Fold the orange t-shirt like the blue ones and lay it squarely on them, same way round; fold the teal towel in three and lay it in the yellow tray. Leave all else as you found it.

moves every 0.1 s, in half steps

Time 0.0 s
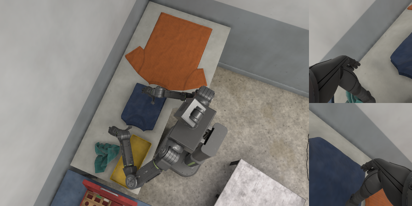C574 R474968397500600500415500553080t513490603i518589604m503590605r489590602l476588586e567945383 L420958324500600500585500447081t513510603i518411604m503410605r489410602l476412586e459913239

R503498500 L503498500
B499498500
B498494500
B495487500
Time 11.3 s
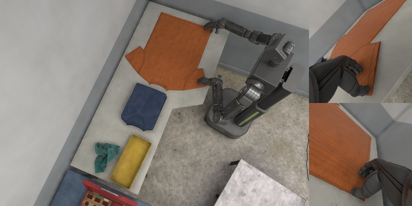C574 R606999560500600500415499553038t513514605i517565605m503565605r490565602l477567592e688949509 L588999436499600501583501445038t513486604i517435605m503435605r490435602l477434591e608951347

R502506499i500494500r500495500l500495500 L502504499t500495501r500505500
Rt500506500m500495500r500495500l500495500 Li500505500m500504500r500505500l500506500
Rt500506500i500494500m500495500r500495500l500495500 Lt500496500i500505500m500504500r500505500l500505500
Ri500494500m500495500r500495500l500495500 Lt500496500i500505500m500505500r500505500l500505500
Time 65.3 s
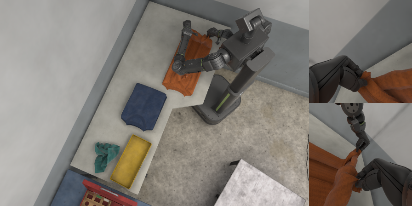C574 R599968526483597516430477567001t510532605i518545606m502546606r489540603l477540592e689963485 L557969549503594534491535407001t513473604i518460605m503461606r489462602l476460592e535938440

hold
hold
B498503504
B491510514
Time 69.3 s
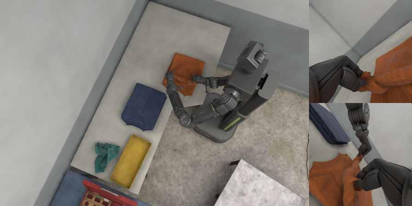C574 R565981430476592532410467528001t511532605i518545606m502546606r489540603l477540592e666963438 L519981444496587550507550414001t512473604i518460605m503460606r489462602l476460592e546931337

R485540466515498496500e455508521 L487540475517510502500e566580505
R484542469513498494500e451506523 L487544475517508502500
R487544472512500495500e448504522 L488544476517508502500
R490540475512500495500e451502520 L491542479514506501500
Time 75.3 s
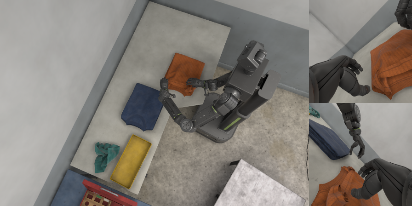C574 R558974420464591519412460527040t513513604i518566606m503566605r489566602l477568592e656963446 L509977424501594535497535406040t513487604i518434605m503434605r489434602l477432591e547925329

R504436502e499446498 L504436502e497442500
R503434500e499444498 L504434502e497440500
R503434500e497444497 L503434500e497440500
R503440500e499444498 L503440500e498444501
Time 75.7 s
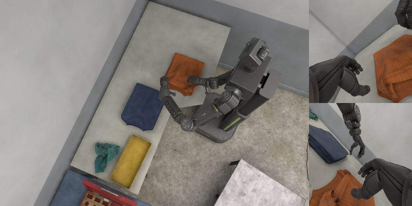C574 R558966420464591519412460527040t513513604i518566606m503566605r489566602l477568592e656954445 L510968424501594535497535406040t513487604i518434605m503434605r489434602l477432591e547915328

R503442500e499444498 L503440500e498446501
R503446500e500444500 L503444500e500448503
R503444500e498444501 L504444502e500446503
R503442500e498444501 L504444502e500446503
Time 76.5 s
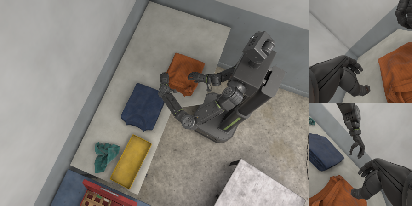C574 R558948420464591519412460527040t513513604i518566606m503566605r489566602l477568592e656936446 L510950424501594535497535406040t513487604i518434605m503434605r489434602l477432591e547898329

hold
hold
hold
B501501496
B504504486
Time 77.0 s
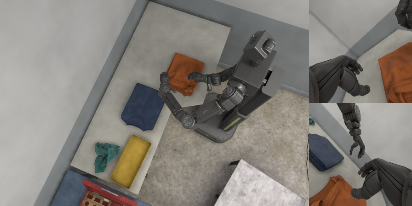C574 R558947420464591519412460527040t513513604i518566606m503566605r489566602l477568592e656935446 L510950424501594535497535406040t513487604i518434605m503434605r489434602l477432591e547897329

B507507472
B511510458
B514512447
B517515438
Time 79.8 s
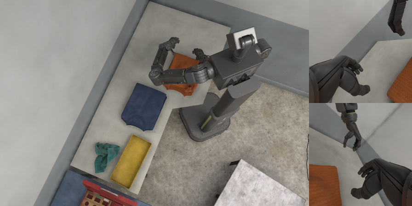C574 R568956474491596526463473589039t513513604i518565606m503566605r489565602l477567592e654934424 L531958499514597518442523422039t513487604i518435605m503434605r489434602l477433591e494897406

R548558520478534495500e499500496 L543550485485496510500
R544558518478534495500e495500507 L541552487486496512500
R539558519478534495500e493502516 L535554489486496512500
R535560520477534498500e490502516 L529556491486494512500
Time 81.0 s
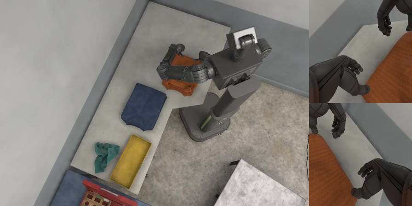C574 R582988483499600494508506599039t513513604i518565606m503566605r489565602l477567592e650935432 L542988499497600495442494419039t513487604i518435605m503434605r489434602l477433591e508908421

R507526505e494500518 L508526509
hold
hold
hold
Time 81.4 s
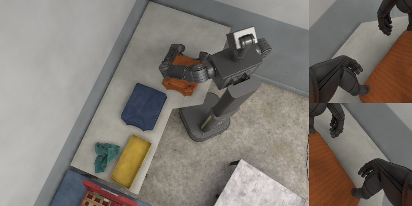C574 R583991484499600491512509599039t513513604i518565606m503566605r489565602l477567592e650935434 L543991500495600493442491419039t513487604i518435605m503434605r489434602l477433591e510910424

hold
R502506499 L502506499
R502512499 L502512499
R502522499 L502524496
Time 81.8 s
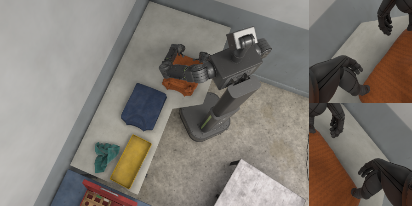C574 R583992484499600491512509599039t513513604i518565606m503566605r489565602l477567592e650935434 L543992500495600493442492419039t513487604i518435605m503434605r489434602l477433591e511910424

R500530497 L502530496
R500536497 L502536496500500503500
R500538497e496500517 L502536496
R500532497e497500518 L502532496
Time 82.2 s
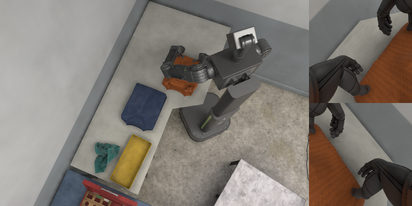C574 R582998484499600491512509599039t513513604i518565606m503566605r489565602l477567592e649935434 L543998500495600493442491419039t513487604i518435605m503434605r489434602l477433591e514912425

R503526497 L500526497
hold
hold
hold
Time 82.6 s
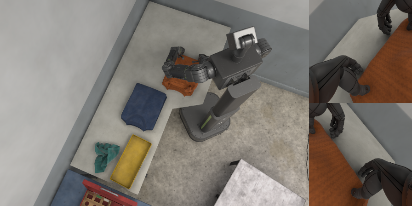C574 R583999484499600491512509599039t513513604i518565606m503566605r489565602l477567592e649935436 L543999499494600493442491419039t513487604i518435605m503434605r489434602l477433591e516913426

R502500499
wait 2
R502500499 L502500499
R502504499 L502502499
R502506499
R502506499 L503502497
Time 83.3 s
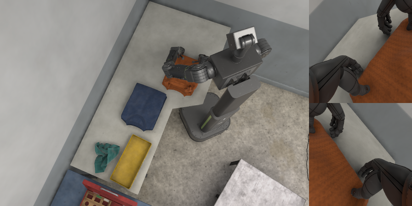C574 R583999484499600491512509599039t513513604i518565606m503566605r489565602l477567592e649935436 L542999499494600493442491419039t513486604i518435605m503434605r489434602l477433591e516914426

R500506497 L503502497
R500508497
R500508497 L502502499
R503508497 L502502499
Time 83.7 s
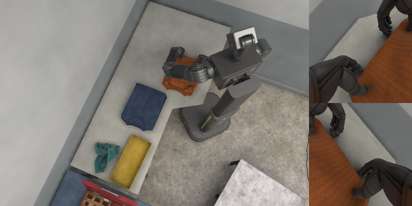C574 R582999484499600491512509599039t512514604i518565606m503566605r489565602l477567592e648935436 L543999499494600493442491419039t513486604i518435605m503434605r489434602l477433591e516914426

R503504497 L502504499
hold
Rt502499501
hold
Lt500501500
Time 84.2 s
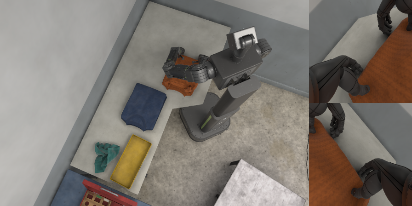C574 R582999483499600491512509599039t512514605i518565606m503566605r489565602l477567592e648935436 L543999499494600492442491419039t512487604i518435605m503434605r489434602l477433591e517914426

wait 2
Rt501503500i500496500m500497500r500497500l500496500 Lt500497500i500503500m500503500r500504500l500505500
Rt501505500i500494500m500495500r500495500l500495500 Lt500495500i500505500m500505500r500505500l500506500
Ri500494500r500495500l500495500 Li500505500m500505500r500505500l500506500
Ri500494500m500495500r500495500l500495500 Lt500495500i500505500m500505500r500506500l500506500
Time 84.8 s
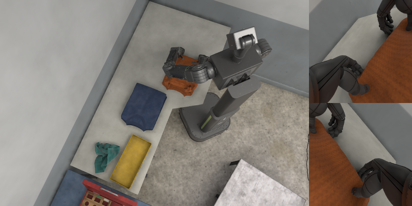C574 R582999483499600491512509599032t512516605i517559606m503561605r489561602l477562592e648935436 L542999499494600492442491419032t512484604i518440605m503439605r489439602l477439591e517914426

Rt501505500i500494500m500495500r500495500l500495500 Li500505500m500505500r500506500l500505500
R503506500t501505500i500494500r500495500l500495500 L503502500t501495500i500505500m500505500r500506500l500505500
Rt501506500i500493500m500495500r500495500l500495500 L503504500t501495500i500505500m500505500r500506500l500505500
R503506500502500499500t501502499i500493499m500495500r500495500l500495500 Lt501494500i500505500m500505500r500506500l500505500
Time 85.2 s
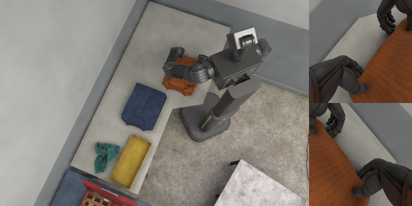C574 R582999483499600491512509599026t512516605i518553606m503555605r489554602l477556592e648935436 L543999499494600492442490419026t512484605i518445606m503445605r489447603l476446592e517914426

Ri500492499m500495500r500495500l500495500 Lt500493500i500506500m500505500r500506500l500505500
R503504500i500493499m500495500r500495500l500495500 L500504500t500498500i500506500m500505500r500506500l500505500
Rt501502500i500494500m500495500r500495500l500495500 Li500507500m500505500r500506500l501505500
Ri500493499m500495500r500495500l500495500 Li500507499m500505500r500506499l501505500
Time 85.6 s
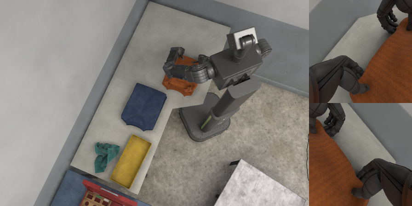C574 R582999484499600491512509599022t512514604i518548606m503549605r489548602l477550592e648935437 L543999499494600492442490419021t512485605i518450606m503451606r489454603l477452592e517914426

R503506497i500493499m500495500r500495500l500495500 Lt500497499i500508499m500506500r500506499l500505500
Ri500492498m500495500r500495500l500495500 L500502497i500507499m500506500r500506500l500505500
Rt500503500m500495500r500495500l500495500 Li500506499m500506499r500505500l500505500
R503504497i500494499m500494500r500495500l500495500 L500504497i500506499m500506500l500505500
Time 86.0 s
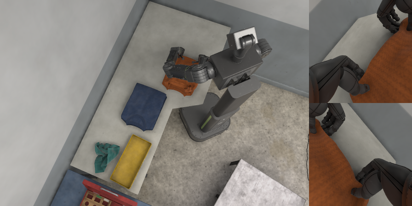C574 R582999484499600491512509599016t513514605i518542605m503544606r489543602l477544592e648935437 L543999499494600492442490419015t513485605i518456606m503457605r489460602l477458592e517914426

Rm500494500r500495500l500495500 Li499506499m500506500
Rt500507500i499500500m500499500 Lt500494500i499503499m500501500
Rt502525495i498491496m501495497 Lt502475495i498511496m501505497
Rt504540486i497484491m501491494 Lt504460486i498517491m501509494
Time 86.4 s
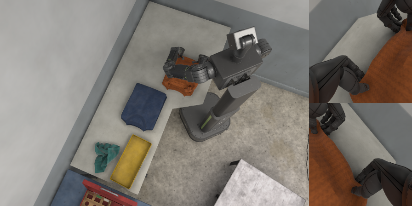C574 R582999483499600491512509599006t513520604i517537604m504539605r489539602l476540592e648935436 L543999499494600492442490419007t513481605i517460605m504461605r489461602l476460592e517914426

R502506499t505546478i497479487m501488493 Lt506453477i497522487m501513492
Rm501489494 Lm501513493
Ri497479487
Rt505539479m501487493 Lt505460478i496524486
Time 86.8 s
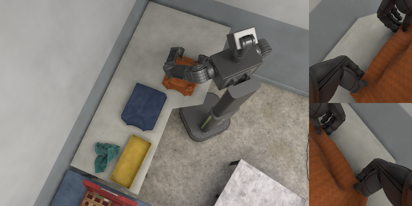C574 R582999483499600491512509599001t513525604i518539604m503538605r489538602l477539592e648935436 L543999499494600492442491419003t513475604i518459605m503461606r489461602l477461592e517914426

Lt505459478
Rt505540478m502488493 Lm502513492
R503504500 L500506497t505459477
hold
Lt505458477
L500504497
hold
R502506499
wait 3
R503504500
hold
hold
R504506499
hold
hold
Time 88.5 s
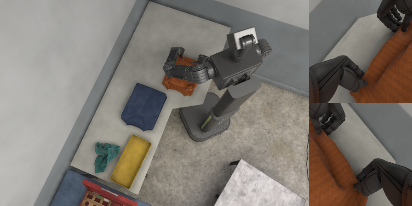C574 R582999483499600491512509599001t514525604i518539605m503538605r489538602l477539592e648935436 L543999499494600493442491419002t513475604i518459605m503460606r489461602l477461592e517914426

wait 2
R502504499
R502498499502498499500 L500498497503500497500
R502488496504498499500 L499488496505498496500
R501476494509498498500i496477486 L499474493507498496500
R501464492512498498500 L497462490511498494500
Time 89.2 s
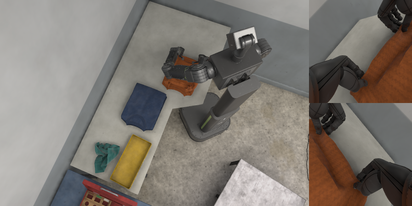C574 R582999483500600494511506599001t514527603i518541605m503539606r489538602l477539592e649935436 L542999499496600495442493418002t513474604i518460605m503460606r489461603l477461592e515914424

R499454490513496500500 L497454487512498493500t506459476
R499448490514496498500t505539478 L495448488511498491500
R499446490514496498500e511500478 L497446490511498491500
R501446494514496498500e503498469 L496446493511496491500
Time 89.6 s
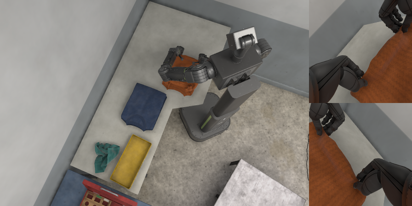C574 R582992482500600501508498600001t514527604i518541605m503539606r489538602l477539592e651935433 L542992498501600501443501418002t513474604i518460605m503460606r489460603l477461592e509911419

R500446497514496498500 L496446493514496491500
R500448497516496500500 L498446494514496491500
R500448497516496500500 L498446494514496491500
R500448497516494500500e506498482 L499446496514496491500
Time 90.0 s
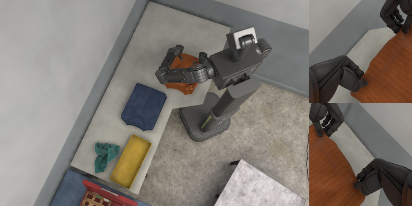C574 R581984482500600510506490599001t514527604i518541605m503539606r489538602l477539592e652935429 L541984497505599509446510417002t513474604i518460605m503460606r489460603l477461592e505909413

R500448500516494500500e506498482 L497446497514494491500
R500446500517494499500e504498483 L497446497514492491500
R498448501517494499500e502498483 L496448495514492491500
R498446501517494499500e501498486 L495446497514492491500
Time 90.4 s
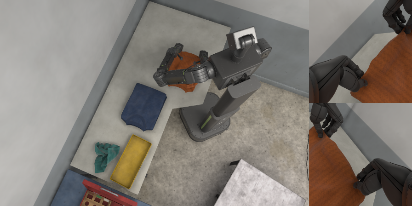C574 R581975482501598519502481598001t514527604i518541605m503540606r489538602l477539592e653934426 L540975497509598517450519416002t513474604i518459605m503460607r489460603l477461592e501907407

R498448504517494502500 L496446498514492491500
R497448505517496502500 L494446499514492491500
R498448507517496502500 L494448499516492492500
R496448508517494499500e499500493 L494448499516494492500
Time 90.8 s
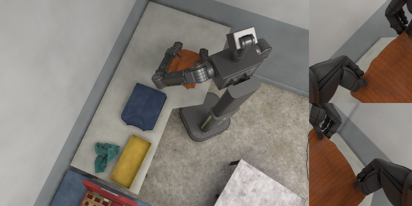C574 R580966484500596528500472596000t514527604i518541605m503540606r489538602l477539592e653934425 L539966497513596525455528416002t513474604i518459605m503460607r489460603l477461592e499905403

R496450508517494499500 L494450499515494493500
R496452508516494500500 L494452499512494493500
R498458507513496500500 L494458499511494494500
R501468507510496499500 L497466500509496495500
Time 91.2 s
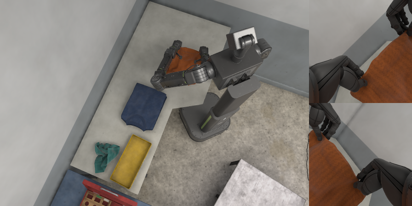C574 R579959485499593536497464593000t514528604i518542605m503540606r489538602l477539592e653934424 L537959497516593532459536416002t513474604i518459605m503460607r489460603l477461592e497903399

R503480503506498501500
L502488499503498497500
R503496500
hold
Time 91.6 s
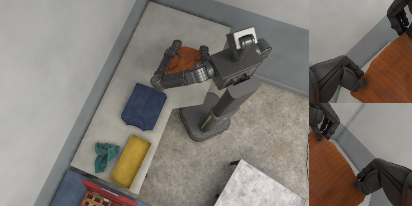C574 R579957486499593537496463593000t514528604i518542605m503540606r489538602l477539592e653934425 L537957497517593534460538416002t513474604i518459605m503460607r489460603l477461592e496902397

hold
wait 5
R505492506503498500500e500500497 L505492506503498500500
R507486515506498501500e501498494 L506486513504496499500
R512476527508496501500e501498492 L508476525509494498500
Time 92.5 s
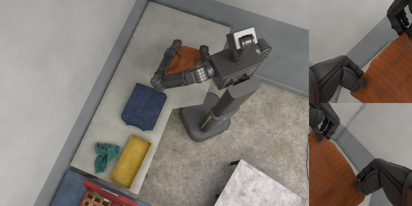C574 R579956487498592538495462592000t514528604i518542605m503540606r489538602l477539592e653934424 L537956498517592535461539417002t513474604i518459605m503460607r489460603l477461592e497903397

R514466535511496501500e503500497 L510468534510492497500
R515460543513494503500e504500499 L511460538512492495500
R514456545515494503500e508502509 L512456539515490496500
R514454545515492503500 L512452539515490496500
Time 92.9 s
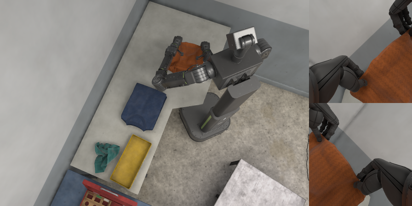C574 R581951493497590543494457590000t514528604i518542605m503540606r489538602l477539592e654934424 L538952504517590540465544417002t513474604i518459605m503460607r489460603l477461592e500906399

R513452544517492502500 L511452538515490496500
R512450545517492502500 L509450536515490496500
R510450544515494503500 L507450533515490496500
R509450542515494503500 L507450530515488496500
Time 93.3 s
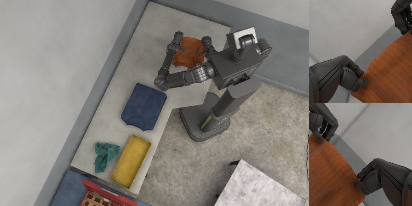C574 R582943501493586551490448585000t514528603i518542605m503540606r489538602l477539592e656935429 L540943511517586549471552420002t513474604i518459605m503460607r489460603l477461592e503911400

R508450540515492503500 L506450526515488496500
R506450539515492503500 L505450525515488496500
R505448537515492503500 L504448520515490496500
R505448535515494503500 L501448517515490496500
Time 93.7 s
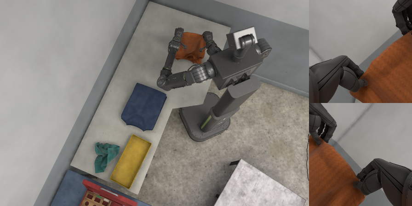C574 R583935508490581558487441580000t515528603i518542605m503540606r489538602l477539592e657935434 L540935516515581557477559422002t512474604i518459605m503459607r489460603l477461592e508915401

R504448533515494503500 L500448513515490496500
R503448531515492503500 L498446510516490494500
R502446530515492503500e509498545 L498446507515488496500
R499442530515488503500e517496561 L498442504516486497500
